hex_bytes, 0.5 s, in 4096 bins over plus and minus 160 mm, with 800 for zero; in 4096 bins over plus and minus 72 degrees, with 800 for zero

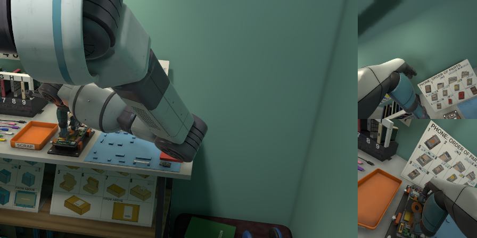R -342 664 1248, 0 100 0, 22 0 98, 18, tips 24 31 133, 25 84 135, 8 55 81. L -342 198 1368, 0 100 0, -2 0 -100, 119, tips 22 14 152, 30 -130 154, 6 -130 154. Camera 707, 3 42 91, 100 -7 0

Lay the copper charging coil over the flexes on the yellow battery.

7F37F98377E87F17D1F9C800800800800800800800800800800800800800800800000800800800800800800800800800
